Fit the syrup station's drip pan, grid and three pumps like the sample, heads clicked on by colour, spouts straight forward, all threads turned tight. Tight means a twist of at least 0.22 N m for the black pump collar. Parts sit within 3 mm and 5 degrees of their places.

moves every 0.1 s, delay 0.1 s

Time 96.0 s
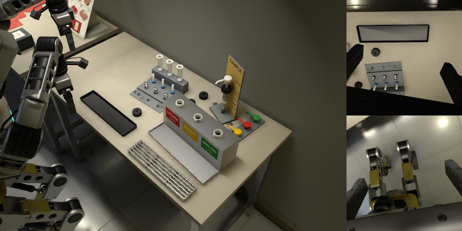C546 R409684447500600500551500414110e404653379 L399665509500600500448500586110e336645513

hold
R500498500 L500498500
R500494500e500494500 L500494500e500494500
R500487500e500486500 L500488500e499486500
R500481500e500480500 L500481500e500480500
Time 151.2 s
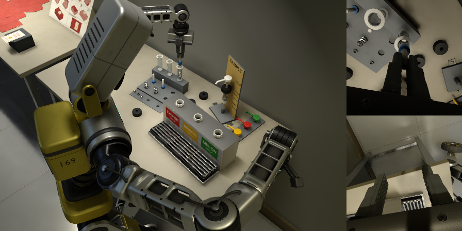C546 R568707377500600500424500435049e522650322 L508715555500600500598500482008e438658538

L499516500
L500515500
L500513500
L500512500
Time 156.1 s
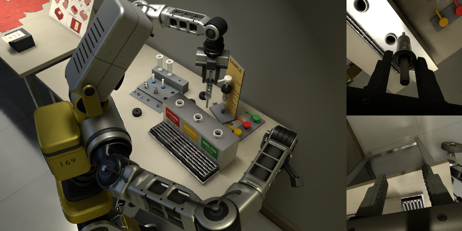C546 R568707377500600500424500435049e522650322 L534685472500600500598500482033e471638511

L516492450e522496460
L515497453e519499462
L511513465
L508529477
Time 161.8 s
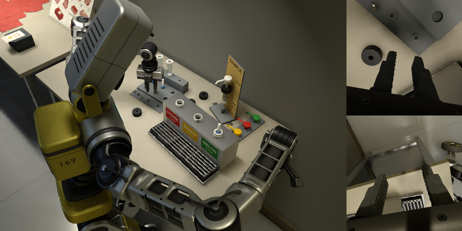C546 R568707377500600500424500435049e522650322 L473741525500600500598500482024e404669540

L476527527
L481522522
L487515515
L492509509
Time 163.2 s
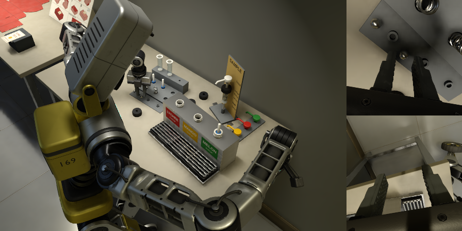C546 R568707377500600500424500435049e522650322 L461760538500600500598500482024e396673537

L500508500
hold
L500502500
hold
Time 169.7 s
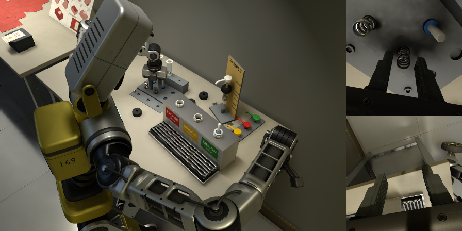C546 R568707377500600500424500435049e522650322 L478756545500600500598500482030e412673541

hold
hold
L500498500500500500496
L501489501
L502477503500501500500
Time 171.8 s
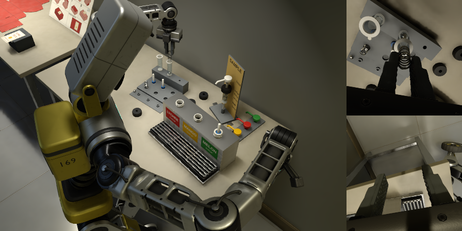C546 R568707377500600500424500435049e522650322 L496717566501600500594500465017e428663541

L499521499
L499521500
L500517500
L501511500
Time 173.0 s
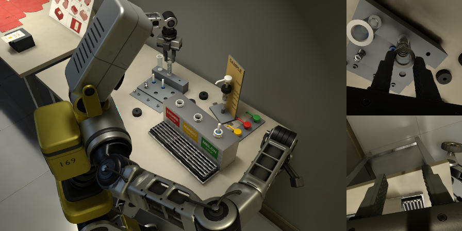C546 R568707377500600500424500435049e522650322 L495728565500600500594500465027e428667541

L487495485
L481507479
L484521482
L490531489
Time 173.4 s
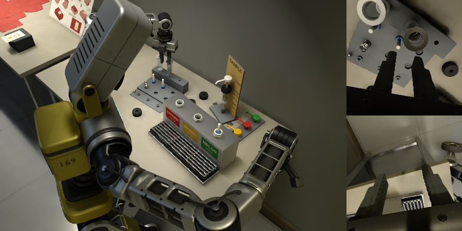C546 R568707377500600500424500435049e522650322 L490728559500600500594500465023e421666541

L494534493
L496531496
L498522498
L499514499
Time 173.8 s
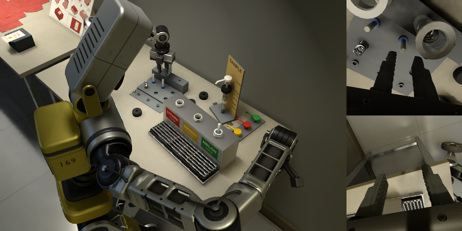C546 R568707377500600500424500435049e522650322 L487741556500600500594500465023e418670541

L500506499
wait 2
L500500500
L500501500
L499507500
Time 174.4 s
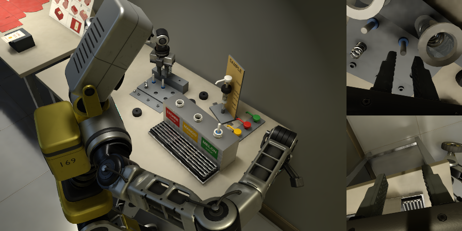C546 R568707377500600500424500435049e522650322 L487744556500600500594500465023e419670541

L499514499
L499518499
L500519500
L500515500
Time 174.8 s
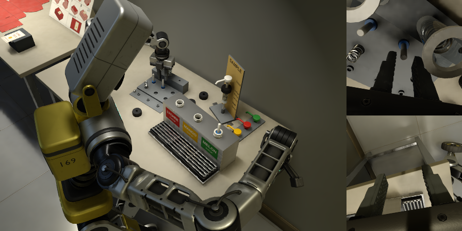C546 R568707377500600500424500435049e522650322 L487748556500600500594500465023e419672541

L500510500
hold
L500502500
hold
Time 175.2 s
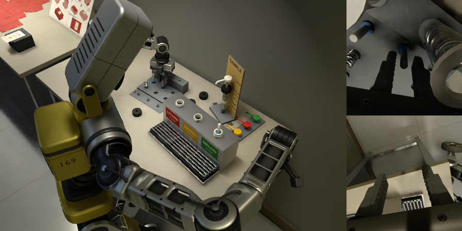C546 R568707377500600500424500435049e522650322 L487753556500600500594500465023e421673541

L500500500500500501484
hold
hold
hold
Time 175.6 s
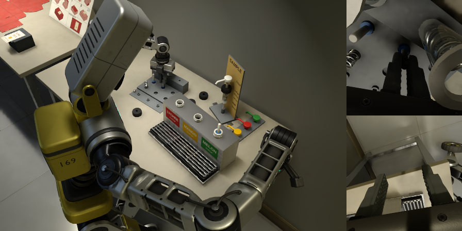C546 R568707377500600500424500435049e522650322 L487753556499600500594501465009e421673541

L500494500e499494501
L500483500500500499497
L501468501
L502454502500499500500
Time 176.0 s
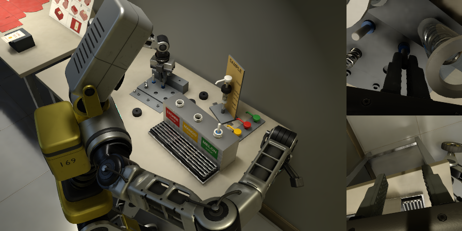C546 R568708377500600500424500435049e522650322 L487750556500600500594500465009e420671541

L503446503
L504444504500498501500
L504449505500497500500
L506457506500497500500
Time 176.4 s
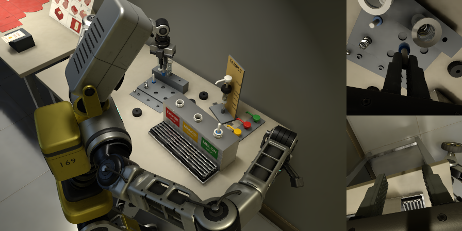C546 R568707377500600500424500435049e522650322 L488729557500600500594500466008e418667541

L509470511500495500500e512487499
L515484518500491500500e521489499
L516494519500490501500
L512499514500493501500
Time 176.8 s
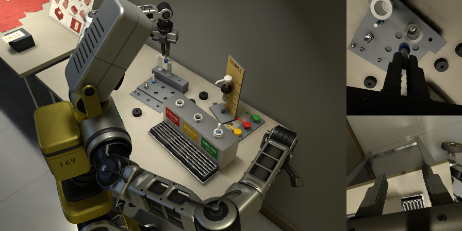C546 R568707377500600500424500435049e522650322 L492715562500600500597500475008e423662541

L507499508500496500500
hold
L501500501
hold
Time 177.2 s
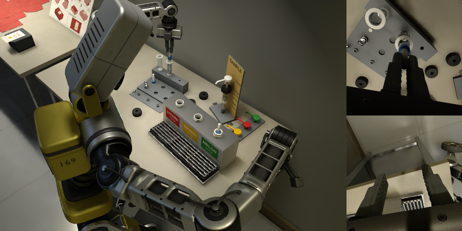C546 R568707377500600500424500435049e522650322 L495715566500600500598500482008e428662541

hold
L500506500501500499500
L500512500
L499516500
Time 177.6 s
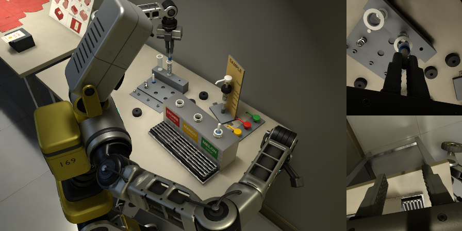C546 R568707377500600500424500435049e522650322 L496716566500600500598500482008e428662541

L500516500
L500514500
L500512500
L500508500
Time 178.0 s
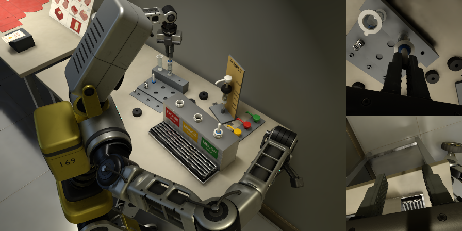C546 R568707377500600500424500435049e522650322 L495722566501600501598500482008e428664541

hold
hold
hold
L500503500500500500540
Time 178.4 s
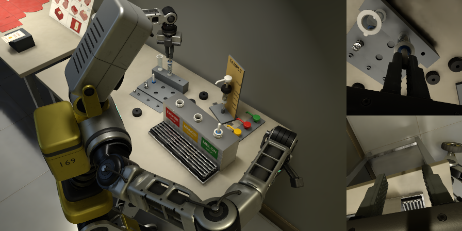C546 R568707377500600500424500435049e522650322 L495723566501600501598500482008e428665541

L500503500500500500540
L500502500500500500527
hold
L500504500
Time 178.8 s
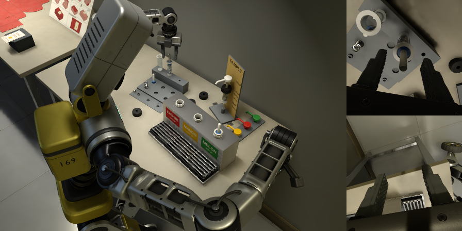C546 R568707377500600500424500435049e522650322 L495723566500600501598500482050e427665541

L500512500
L500516501
L500514500
L501509500
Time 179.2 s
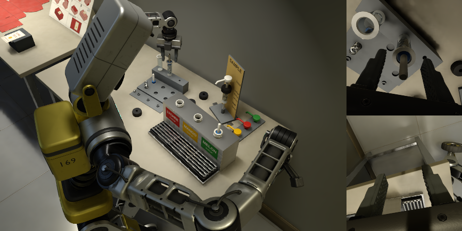C546 R568707377500600500424500435049e522650322 L495728566500600501598500482050e428666541

L500504500
L500501500
L500500500500500500480
hold
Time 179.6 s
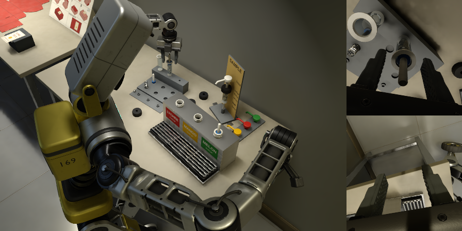C546 R568707377500600500424500435049e522650322 L495730566500600501598500482049e428667541

hold
L500500500500500500496
L500499500
L500490500
L500477500
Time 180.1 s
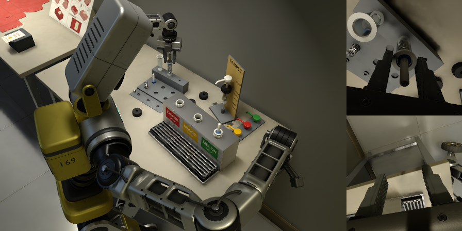C546 R568707377500600500424500435049e522650322 L496730566500600501598500482033e428667541

L500461499
L501452497e500483498
L504451487e503482498
L508456474e502484497
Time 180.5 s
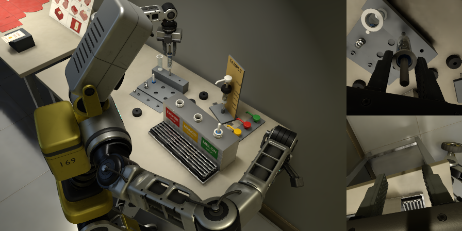C546 R568707377500600500424500435049e522650322 L496715565501600501598500482033e427663541

L511468461e505489498
L514479453e508492498
L515485449e510491497
L515486449e513490496
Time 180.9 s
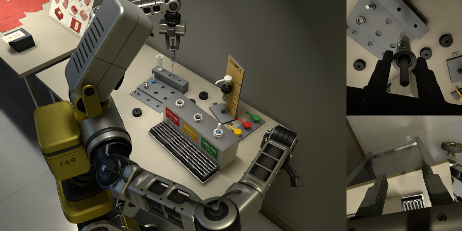C546 R568707377500600500424500435049e522650322 L500701550500600501598500482033e429657540

L515487448e516490495
L515487448e520488493
L515487449
L515486449
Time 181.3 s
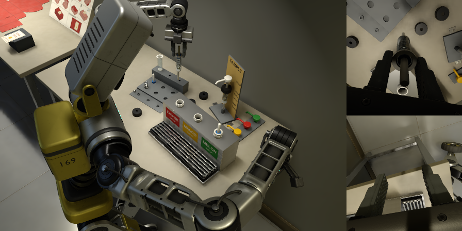C546 R568707377500600500424500435049e522650322 L506695528500600501598500482033e436653538

L516486448
L516486448e527485485
L515487449e527484483
L515486449e529485480
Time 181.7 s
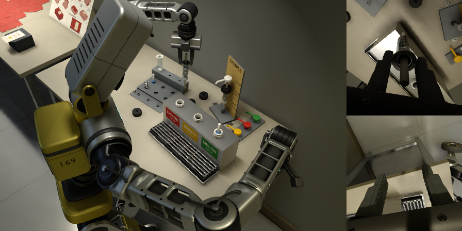C546 R568707377500600500424500435049e522650322 L513689506500600501598500482033e447647532

L515486449e530486477
L515487449e529486475
L515490450e529488473
L514496453e527491473
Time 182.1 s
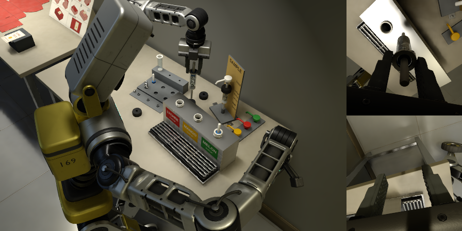C546 R568707377500600500424500435049e522650322 L519684485500600501598500482033e460641523

L511513464
L507528477
L503536489
L501534497
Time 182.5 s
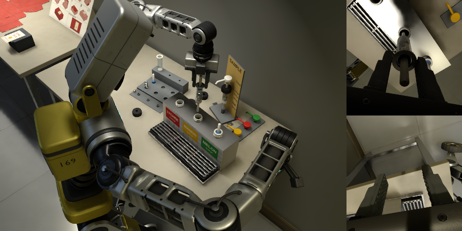C546 R568708377500600500424500435049e522650322 L524688469500600501598500482033e469641515

L500525500
L500516501e500504502
L500507500
hold
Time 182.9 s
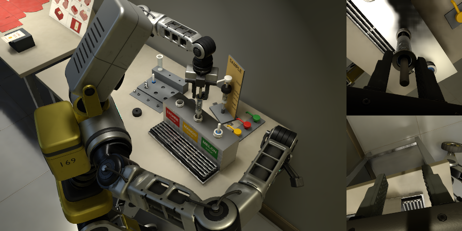C546 R568707377500600500424500435049e522650322 L524699468500600501598500482033e471645516

hold
hold
L499506500
L499513500
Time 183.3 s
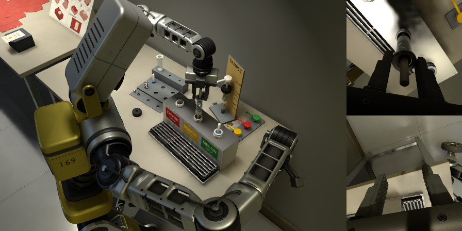C546 R568707377500600500424500435049e522650322 L525700468500600501598500482033e471645516

L500519500
L500523500
L500531500
L500537500
